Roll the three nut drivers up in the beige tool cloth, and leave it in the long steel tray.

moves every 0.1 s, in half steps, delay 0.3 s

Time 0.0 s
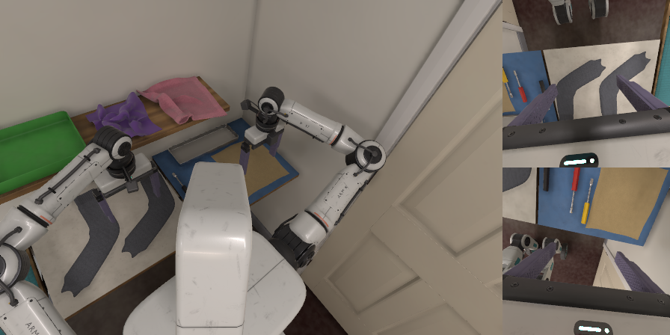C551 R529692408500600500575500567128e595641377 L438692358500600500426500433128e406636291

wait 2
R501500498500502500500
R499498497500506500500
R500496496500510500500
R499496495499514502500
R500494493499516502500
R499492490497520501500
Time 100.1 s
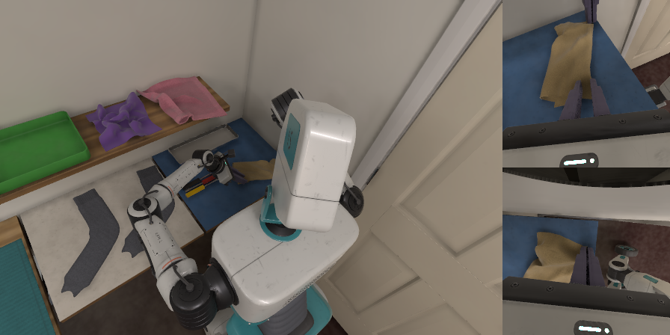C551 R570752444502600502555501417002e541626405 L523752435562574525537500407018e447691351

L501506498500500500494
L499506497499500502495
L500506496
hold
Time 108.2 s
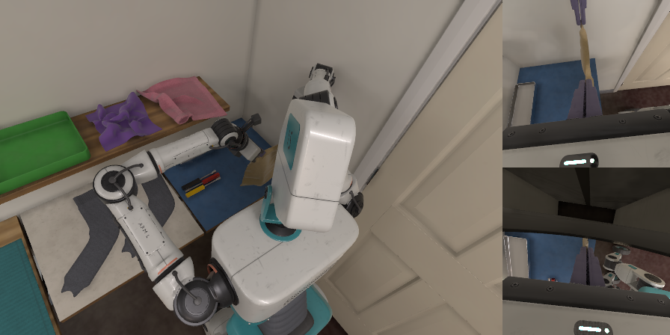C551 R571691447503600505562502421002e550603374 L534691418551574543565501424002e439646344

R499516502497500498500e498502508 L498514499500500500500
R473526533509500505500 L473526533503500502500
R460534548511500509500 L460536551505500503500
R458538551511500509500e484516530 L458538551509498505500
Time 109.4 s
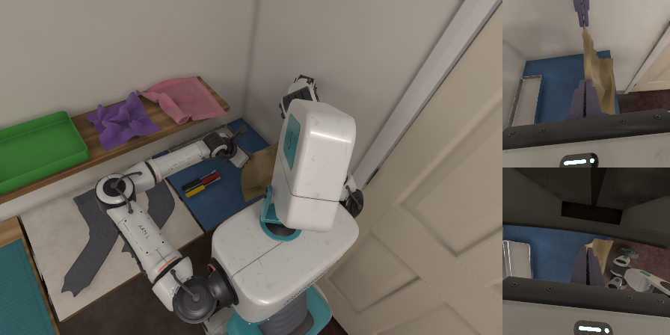C551 R558713464498599510562509422002e543614391 L521713434547570554569508428002e436660345

R461558546509500505500e495534539 L462556545507494500500e503532507
R463558546507500504500e489542538 L463554546507494500500e508534507
R466558545507500504500e478552533 L463556546506494501500
R464558544 L462554545506494501500
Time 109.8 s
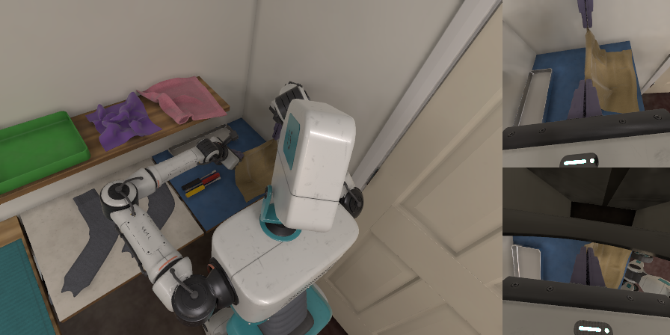C551 R550726474495599515561515422002e541622400 L513726445544567559572513432002e437668347

R464556544506500501500e479560527 L463552543507494500500
R465556542506500501500e481562524 L465552542505496499500
R468552537505500503500e486558524 L469550540
R472548535e486558520 L472544535503498499500
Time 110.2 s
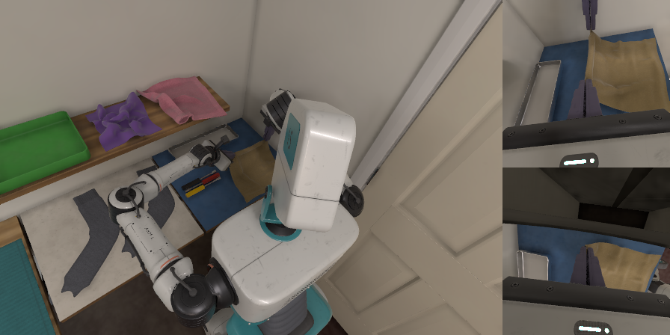C551 R543737483493598518561518423002e537635408 L506736454542565563574516435002e439678348

R477544531e490558520 L474540531
R477540526e493552515 L476536528502498501500
R485524517 L488522516
L497506505
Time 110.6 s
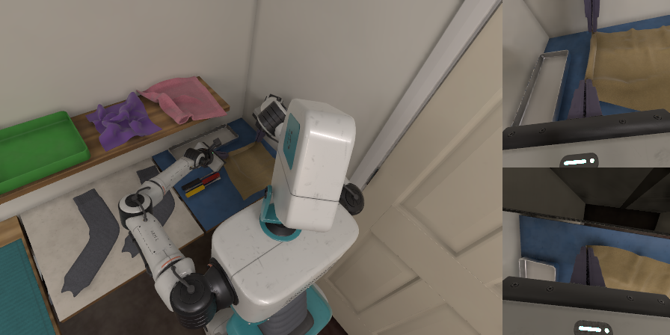C551 R537748491492598520561520423002e534648413 L499747462541563565576516437002e444688350

hold
hold
R500500500500500500524 L499500502500500500524
R499498502 L498498503
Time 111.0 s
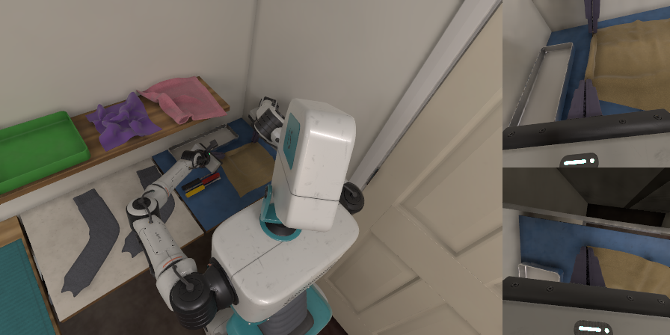C551 R534752494492598520561521423002e534652414 L497751465541563566576517437002e446690351

R497494505 L496494502
R498472503 L491476495
R502450497498500499500 L484460484498500499500
R508448484495500497500 L478466454494506499500
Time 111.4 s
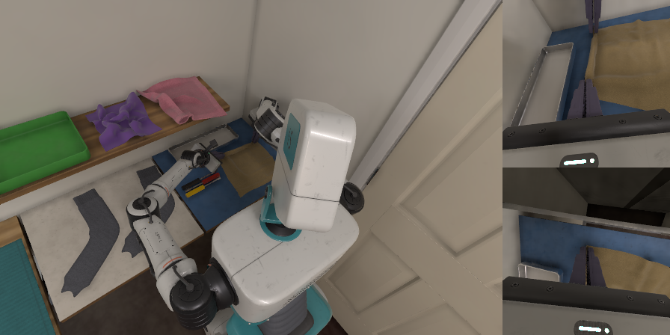C551 R534752494492598520561521423024e534652414 L497750465541563566576517437022e446690351

R515462472490502497500 L469482428488510500504
R516470465487502495500 L465494414487510499500
R517474464487502495496e502480492 L467496411485510498500
R519476465486502496500e504480493 L468500409485512498500
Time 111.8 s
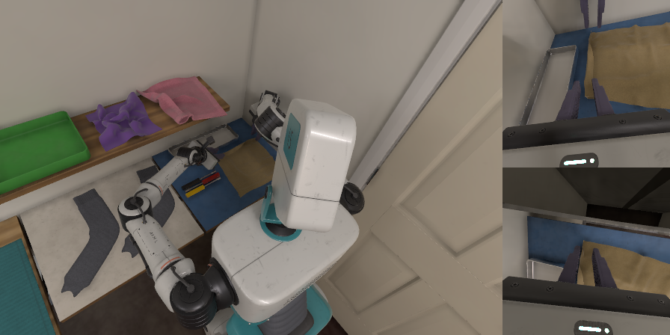C551 R535742491494598517560517422026e533647411 L492744456543566562574514434030e437685345

R520476463484502495495e503484495 L466498409485512498504
R518474462485502493500e501484494 L466498409485512498500
R516476465487502495500 L469498416485512498500
R510486480 L481500447489508498500
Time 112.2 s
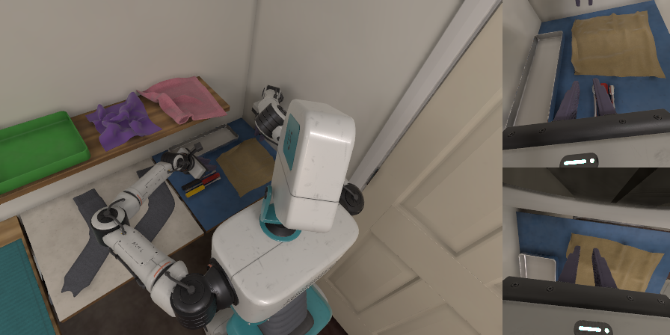C551 R539737483497600506560506420022e533643409 L484743437548571551569506428034e426682332

hold
hold
hold
L500500500
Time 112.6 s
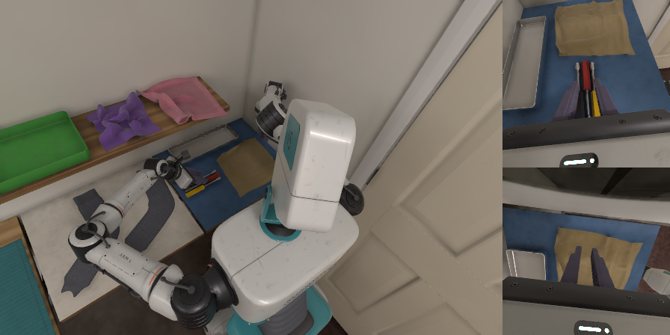C551 R542733478500600501559501419021e533641408 L479743425551574544565500424034e421682325

hold
hold
L493508480500504500496
L488516462500506500494
L487526467
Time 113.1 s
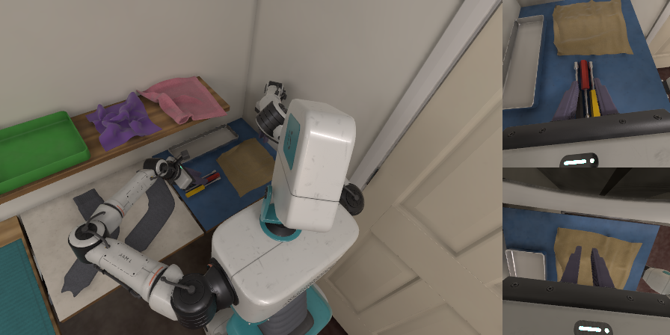C551 R542733479500600500559500419021e533641408 L479743425551574543564500423034e421682325

L494532478500504500500
L500526484
L505514487
L507514492
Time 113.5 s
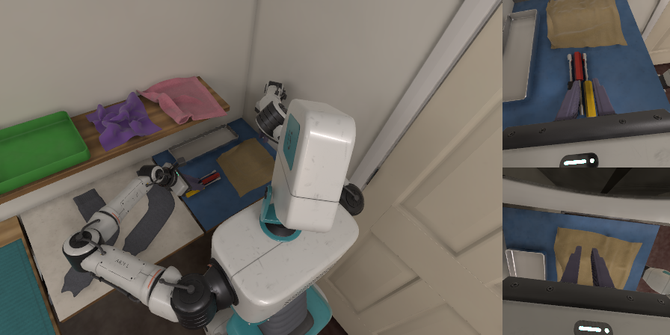C551 R541733479500600500559501419021e533641408 L477748418552574541562500421028e419684320

L504520498
R500500500 L500514500
L500504500
hold
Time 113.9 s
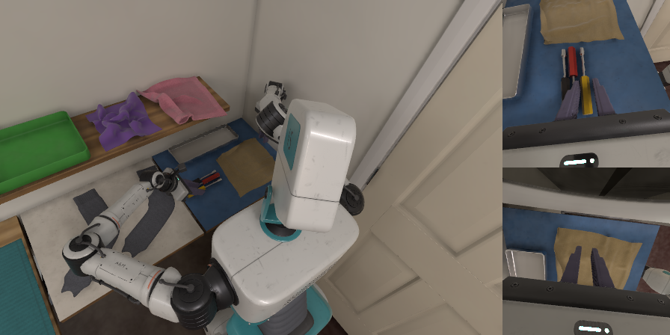C551 R542733479500600500559501419021e533641408 L478752417553574541562500421028e419686319

L500500500500500500472
hold
L500500500
hold
hold
